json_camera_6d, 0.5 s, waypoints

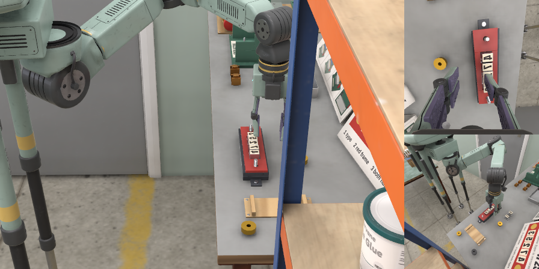R 151 -13 1379, 1 84 54, -100 -4 8, 45. Camera 1601, -1 -84 -54
{"arm": {"position": [0.151, -0.013, 1.379], "rotation": [-0.091, 0.539, -0.837, -0.996, -0.044, 0.081], "gripper": 0.045}}

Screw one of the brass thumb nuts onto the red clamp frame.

{"arm": {"position": [0.221, 0.022, 1.379], "rotation": [-0.300, 0.520, -0.800, -0.954, -0.156, 0.257], "gripper": 0.045}}
